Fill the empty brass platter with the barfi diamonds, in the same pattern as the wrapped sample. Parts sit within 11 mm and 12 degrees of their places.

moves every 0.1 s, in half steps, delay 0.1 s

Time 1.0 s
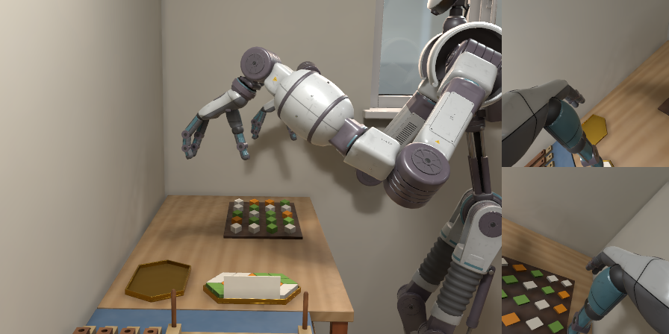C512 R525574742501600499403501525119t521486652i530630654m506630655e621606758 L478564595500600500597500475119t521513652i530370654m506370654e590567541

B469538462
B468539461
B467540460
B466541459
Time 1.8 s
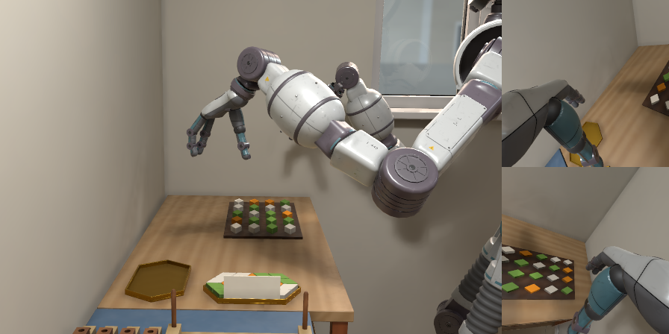C512 R558574733500600499411501546119t521486652i530630654m506630655e655606728 L480563599500600500589500455119t521513652i530370654m506370654e577567523

B474531468
B477528472
B480524476
B483519481
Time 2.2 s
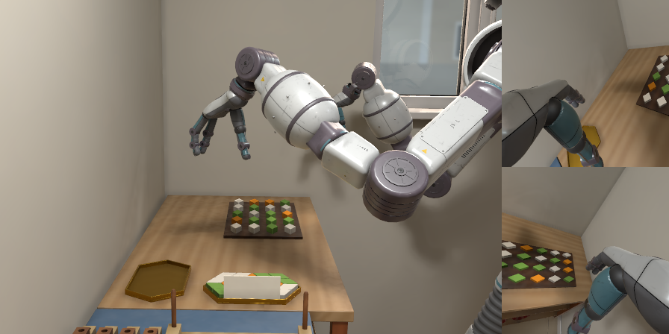C512 R571574727500600499416501554119t521486652i530630654m506630655e666606715 L481564602500600500584500446119t521513652i530370654m506370654e571567517

B487514485
B492509491
B496505496
hold
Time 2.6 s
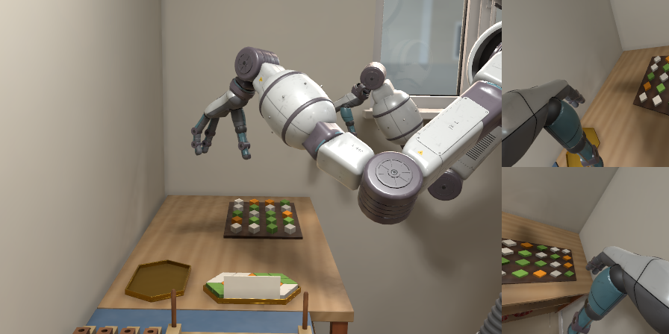C512 R576574725500600500417500556119t521486652i530630654m506630655e670606710 L482563602500600500583500444119t521513652i530370654m506370654e569567515

hold
hold
hold
hold
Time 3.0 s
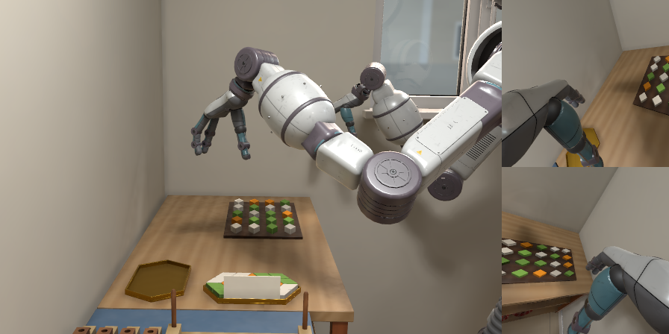C512 R575574725500600499417501556119t521486652i530630654m506630655e670606710 L481564602500600500583500444119t521513652i530370654m506370654e569567515

Lm500501500
Li498500500m500515501
Li495500500m500553484
Li493500499m502569455
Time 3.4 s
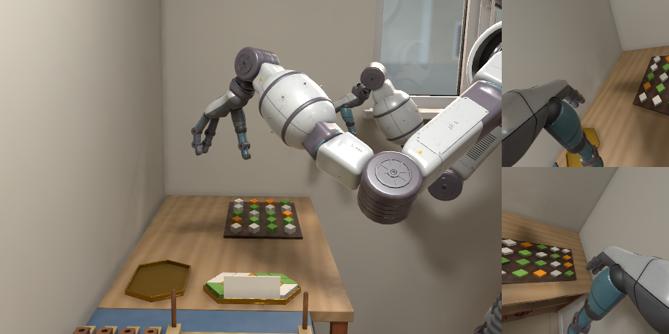C512 R575574725500600499417501556119t521486652i530630654m506630655e670606710 L482564602500600500583500444118t521514652i529370654m506381655e569567515

Li494500499m503552446
Lm502521461
hold
Lm500502492
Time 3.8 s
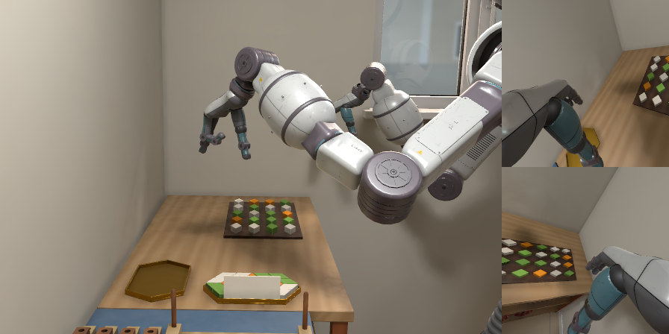C512 R576574725500600499417501556119t521486652i530630654m506630655e670606710 L482564602500600500583500444086t521514652i522371653m508445599e569567515

Lm500500495
hold
R503502502 L500502503t500498501i500509502
R518508509e530500524 L503508510503496500500t500495501i500513502
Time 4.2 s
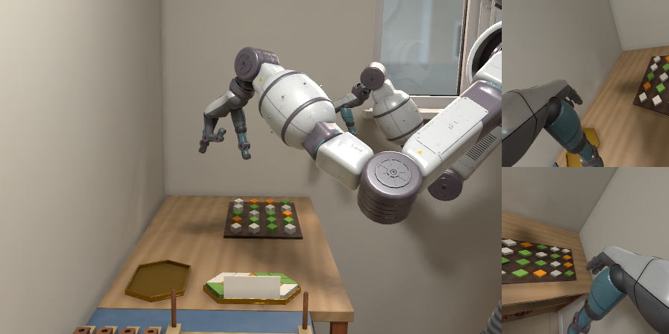C512 R575574725500600499417501556119t521486652i530630654m506630655e670607710 L482564602500600500583500444085t521514652i522371653m508445593e569567515

R535518520e556502542 L506516518503490500500t500492501i500514501
R556528532e577512538 L511522529504486501500t500489501i500511500
R572536541 L514526537506484499500t500488501i500510500
R585542547 L515532542507482501500i500510498
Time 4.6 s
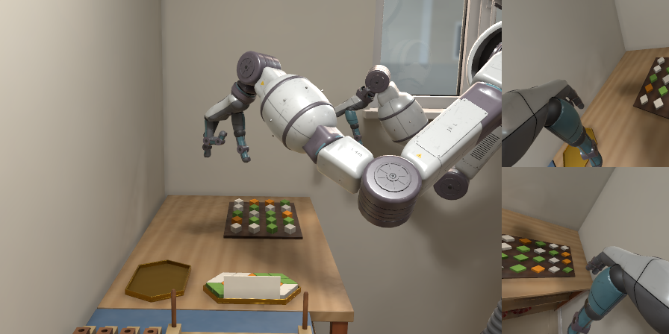C512 R584579729500600500417501556119t521486652i530630654m506630655e684609716 L483567606500600503586501450065t522503655i522389654m508445593e570572517

R593546550 L514536544507478501500t500495499i500511492
R599550552 L516544551508476499500t500494499i502510487
R599550555 L519546556508474499500t500492500i503509484
R595548554 L522550563510472500500t500492498i502508489
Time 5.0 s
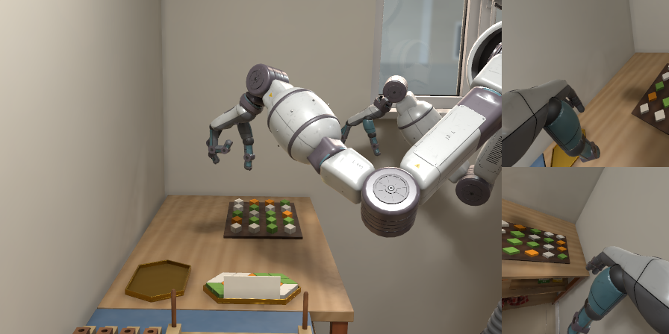C512 R603588740500600499417500556119t521486652i530630654m506630655e708614715 L486575616500600509593503464049t522494653i523404643m508445593e572580524

R588546549 L522554566510470500500t500490491i501509494
R575538541 L521558567510468500500t502489484i500503499
R561532533501500498500 L522560569510466500500t502489482i500503500
R540522524 L523562571511466499500t501491488i500503500
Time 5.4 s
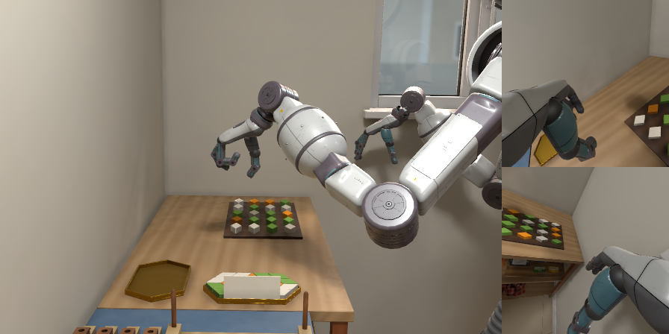C512 R620597749500600499417500556119t521486652i530630654m506630655e727615713 L490586630498599517599505486031t523480641i525412635m508445593e577591536

R524514514 L524564573513466500500t500491495
R511506506 L523566571512468501500t500500502i500503499m500500499
L524568570510468500500t501494500i502509497m500500497
R500500500 L524566567510468500500t501503499i500500501m500501500
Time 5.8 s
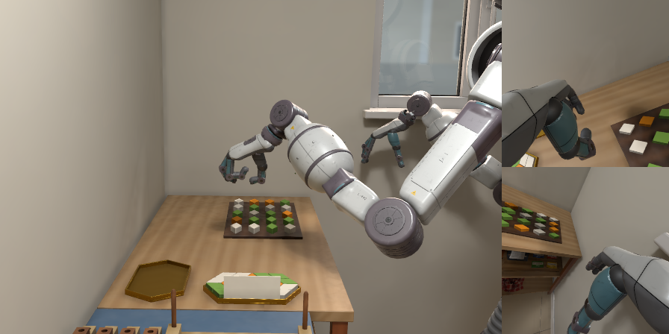C512 R625599752500600499417501556119t521486652i530630654m506630655e731615712 L495601646493597525599504512020t524472635i526418634m508445592e584602551

L522564566510468500500t500499498i499497501m500500501
L520562562510470500500t500500499i499497501e536532564
L518560558508474499500t500496500i500498500
L519558550507476501500
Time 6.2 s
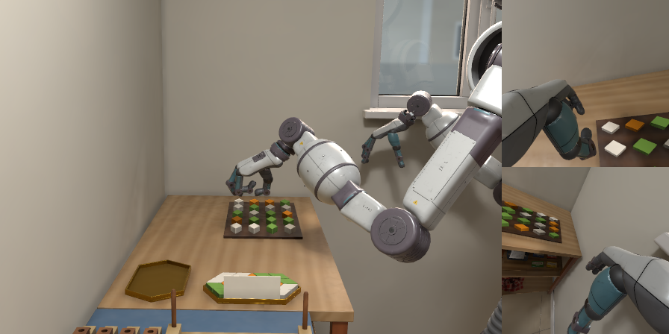C512 R625599752501600500417501556119t521486652i530630654m506630655e731614712 L499611658488595530595502531020t524471633i525416635m508445593e592609564

L518558545507478501500
L515554540507482501500
L510548533504484501500
L507544526503488500500
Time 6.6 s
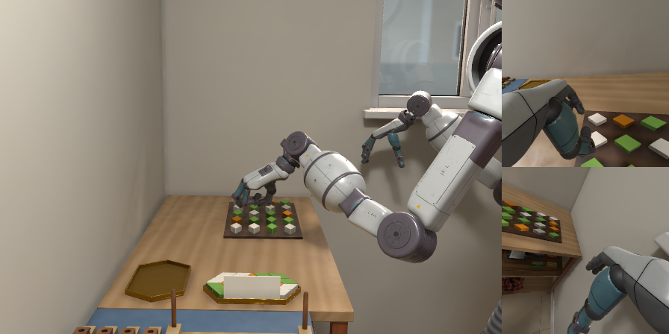C512 R625599752501600500417501556119t521486652i530630654m506630655e731614712 L502623667484593533590500544018t524468633i526415635m508445593e599613574

L506540518503492500500
L504534508e510506500
L503530502e505504494
L500524500
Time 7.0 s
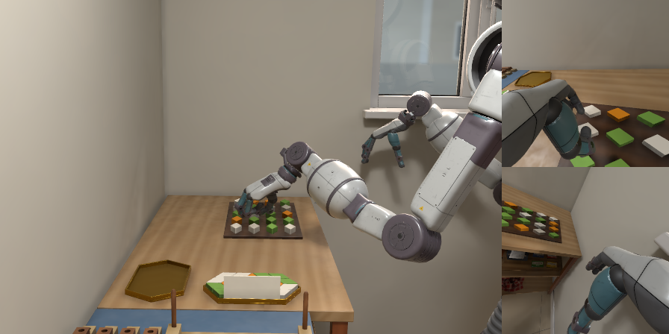C512 R625599752501600499417501556119t521486652i530630654m506630655e731614712 L503631670483593533587499549018t524468633i526415635m508445593e602615575

L498520499
hold
hold
hold
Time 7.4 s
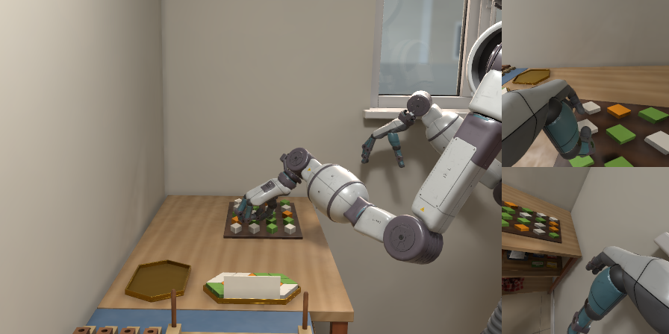C512 R624599752501600499417501556119t521486652i530630654m506630655e731614712 L503634670483593533587499549018t524468633i526415635m508445593e602615575

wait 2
L502518501t500499500i500502500
L503532502500498503500t500496500i500505500
L503530502
Lt500496500i501505500
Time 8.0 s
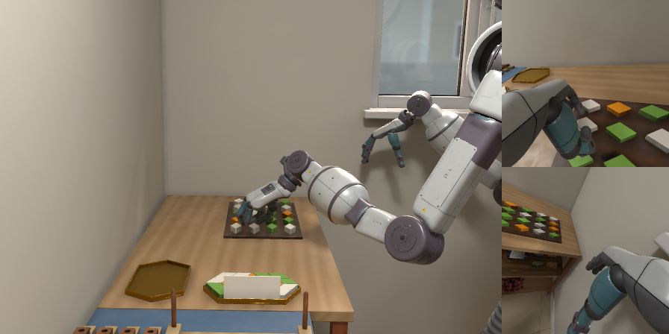C512 R625599752501600499417501556119t521486652i530630654m506630655e731615712 L503638670482593533587500549013t524465633i526419635m508445593e604616575

Lt499500500i500502500
Lt500500499i500503499m500500499
Lt501497497i501505497m500501496
Lt501497498i501503498
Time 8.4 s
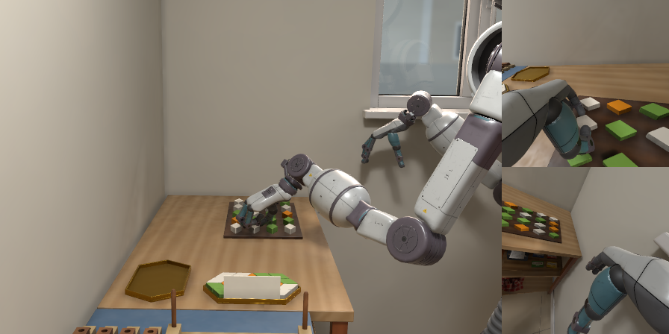C512 R624599752501600499417501556119t521486652i530630654m506630655e731614712 L503638670481592533587500549013t524466633i526420636m508445592e604616575

L500496500t500496499i501504499m500500496
L500480500m501500496
L498462499m501500496
L488458483500498500500m500500496e484490495
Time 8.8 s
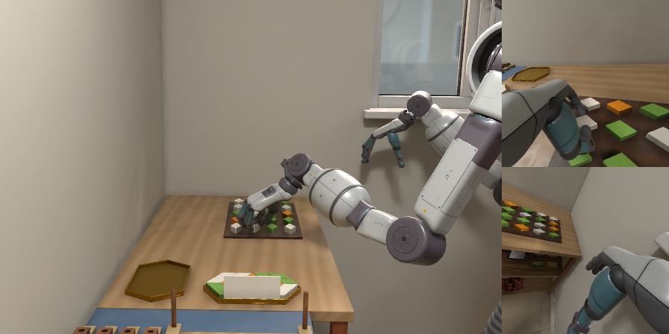C512 R624599752501600499417501556119t521486652i530630654m506630655e731614712 L503636670481592533587500549013t524466634i526420636m509446586e603616575

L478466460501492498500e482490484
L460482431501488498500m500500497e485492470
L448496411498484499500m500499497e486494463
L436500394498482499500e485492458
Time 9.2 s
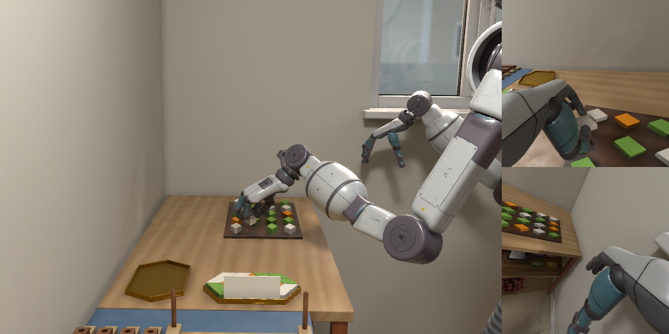C512 R625599752501600499417501556119t521486652i530630654m506630655e731614712 L497630661480592532584499554013t524466634i526420636m509446582e600614570

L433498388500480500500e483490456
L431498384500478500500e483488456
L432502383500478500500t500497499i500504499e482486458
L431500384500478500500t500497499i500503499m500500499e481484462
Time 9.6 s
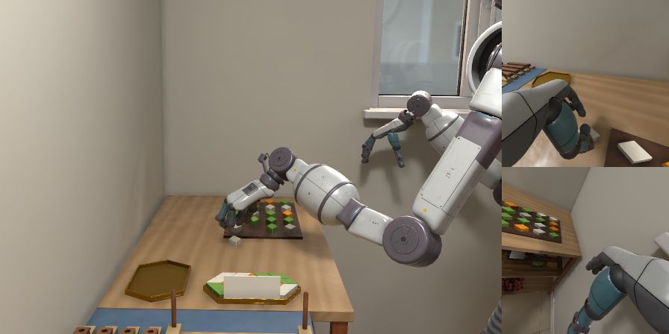C512 R625599752501600499417501556119t521486652i530630654m506630655e731614712 L483630638476593529575499566008t524463633i527424634m509445581e597612561

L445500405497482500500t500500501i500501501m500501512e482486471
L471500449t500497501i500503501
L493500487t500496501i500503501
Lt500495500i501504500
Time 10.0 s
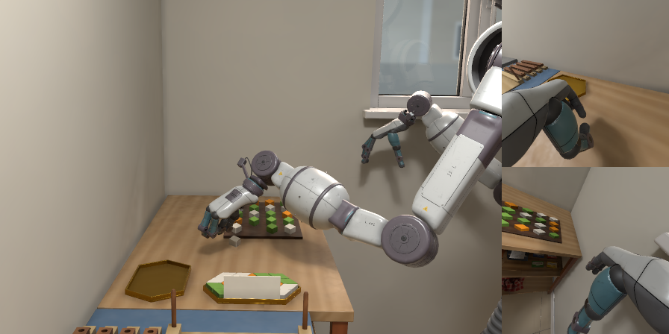C512 R624599752501600499417501556119t521486652i530630654m506630655e731614712 L474630622474593526568499573003t524460633i527427635m509446591e595610557

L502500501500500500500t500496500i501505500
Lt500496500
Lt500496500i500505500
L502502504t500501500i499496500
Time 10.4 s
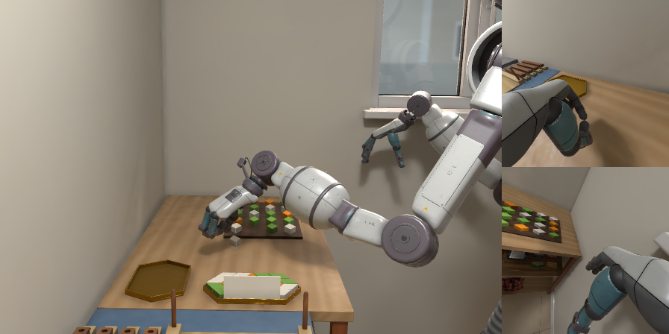C512 R625599752501600499417501556119t521486652i530630654m506630655e731614712 L474630622473593526568499573000t524455633i528432635m509446593e595610557

L518510532500506500500t500505500i499491500
L539522567500512500500t500509500i499488500
L560530598500516500500t500511501i499489500e525518530
L566530610500518503500t500511501i499490500e526518535
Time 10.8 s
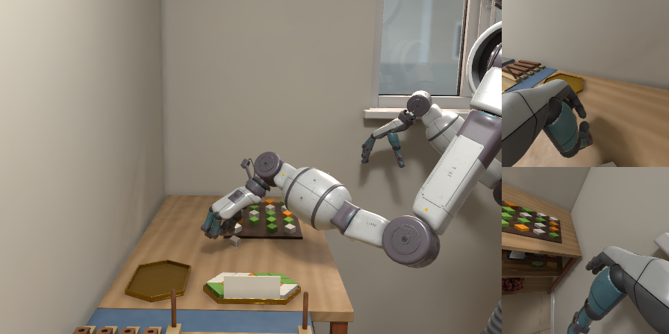C512 R624599752501600499417501556119t521486652i530630654m506630655e731614712 L479633630475593528572499569006t524460633i527423635m509446593e598612561

L550522585500514503500i499493500e519512528
L528514548500508500500t500503499
L509504515t500501499
hold
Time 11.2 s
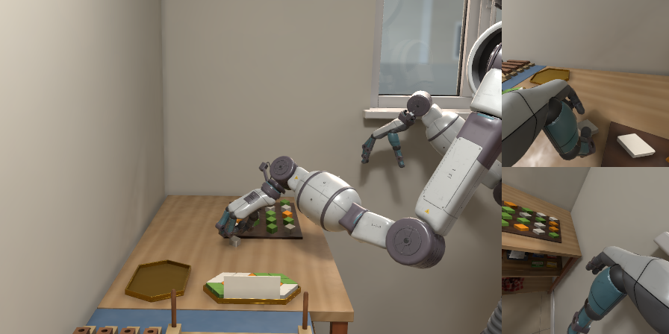C512 R625599752501600499417501556119t521486652i530630654m506630655e731614712 L488637646476593529578500563019t524469633i526414635m509446593e601614565

hold
L500500500
hold
hold
hold
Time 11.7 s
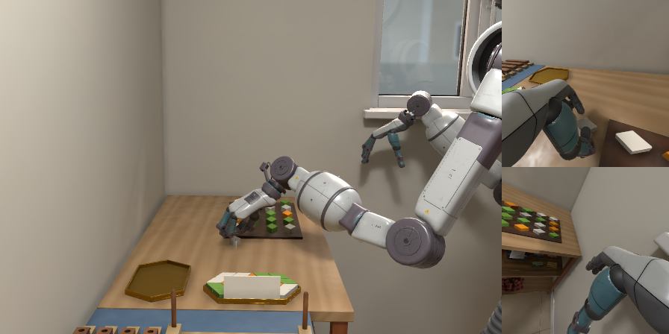C512 R625599752501600499417501556119t521486652i530630654m506630655e731614712 L488637646477593529578499563019t524469633i526414635m509446593e601614565

L499514502t500497500i500503500
L499526502t500495500i501505500
L500524503
Li501505500
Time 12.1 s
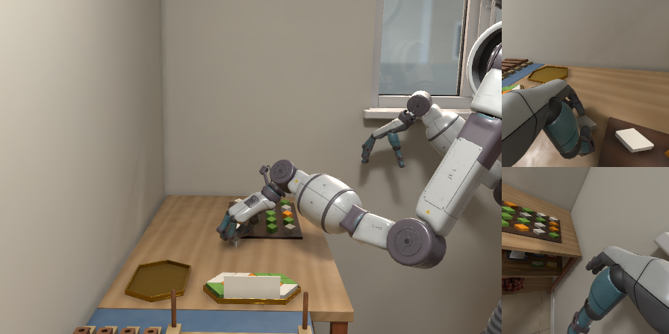C512 R624599752501600499417501556119t521486652i530630654m506630655e731614712 L488641646477593529578499563013t524465633i526418635m509446593e602615565

Lt500501500i500502500
Lt500501499i500502499m500500499
Lt500497498i500504498m500500496
Lt501494497i501506497
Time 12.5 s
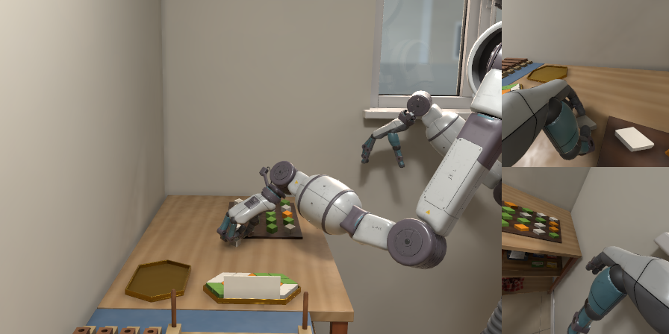C512 R624599752501600499417501556119t521486652i530630654m506630655e731614712 L488641646477593529578499563013t524466633i526420635m509446591e602615565

L500496500m500500496
L500480500t500492497i501508497m500500496
L498464496m500500496
L489458481500498500500m500500496
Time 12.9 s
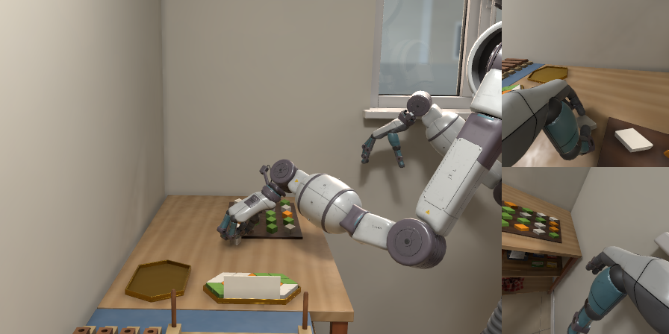C512 R624599752501600499417501556119t521486652i530630654m506630655e731614712 L488637646477593530578499563013t524466633i526420635m509446586e601614566

L477466461500494500500m500500496
L461480433500488500500e481488472
L447494412500484500500m500500496e480486464
L438500395500482500500e480486461
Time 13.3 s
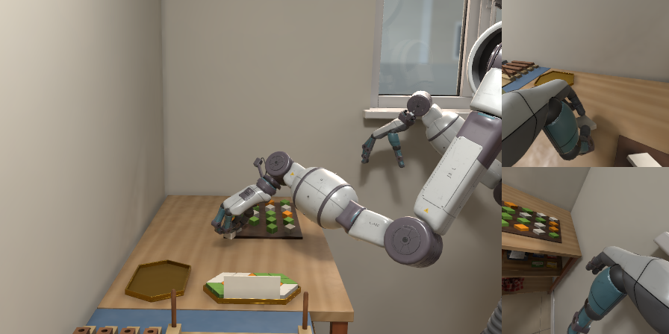C512 R625599752501600499417501556119t521486652i530630654m506630655e731614712 L481633634474593528573500568013t524466633i526420635m509446581e598612561

L434500390500482500500e480484464
L432500386500480500500m500499499e478482467
L431498387500480500500e475480470
L434500390500480500500e475480473
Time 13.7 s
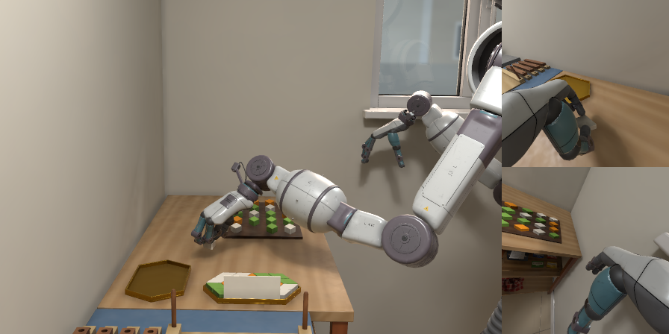C512 R625599752500600499417501556119t521486652i530630654m506630655e731614712 L467633611472593525563499577013t524466633i526420635m509445579e593609554

L437500392499482502500e474478475
L445500408499484502500e476480481
L457504428497488500500e480484487
L475508457498492499500
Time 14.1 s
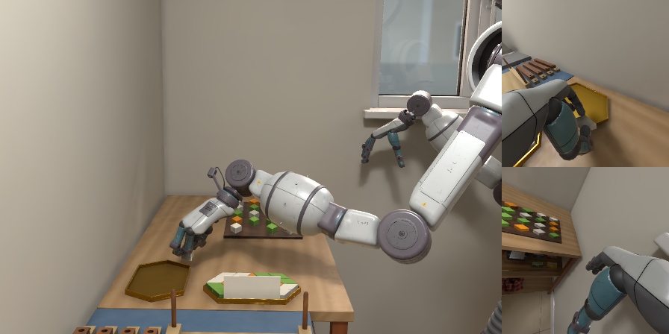C512 R624599752501600499417501556119t521486652i530630654m506630655e731614712 L456633592469593521554499584013t524466633i526420635m509445579e588605550

L488506480
L497504495499498502500
hold
hold
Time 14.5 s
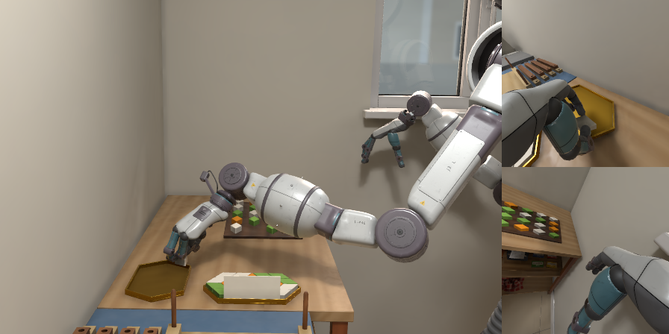C512 R624599752501600499417501556119t521486652i530630654m506630655e731614712 L454634589469593520553499585013t524466633i526420635m509445579e588604550

L500498500
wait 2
L502500501502498501500
L504502501502496501500
L504504501
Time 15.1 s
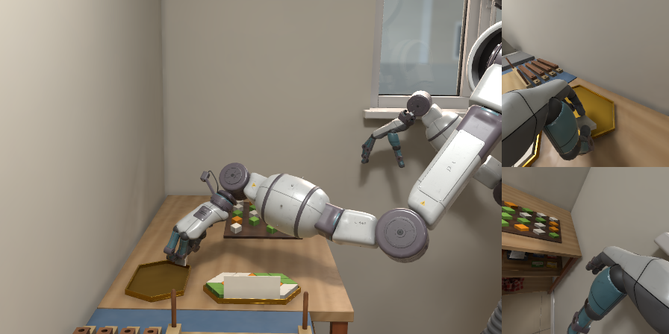C512 R624599752501600499417501556119t521486652i530630654m506630655e731614712 L454634589468593520552499586013t524466633i526420635m509445579e588605550

L502508501500498500500
L502518501
L502530501
L503526502
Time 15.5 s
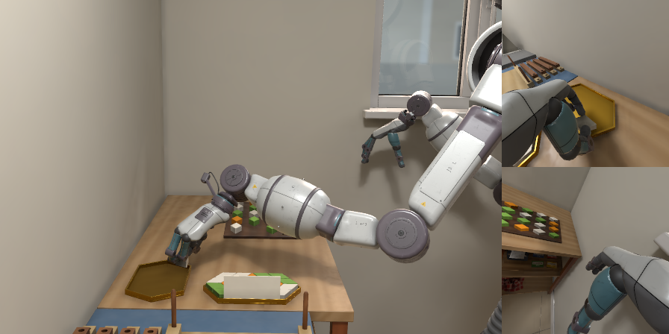C512 R624599752501600499417501556119t521486652i530630654m506630655e731614712 L455637589468592520551499586013t524466633i526420635m509445579e589605551

L503514502
L503504502
hold
hold
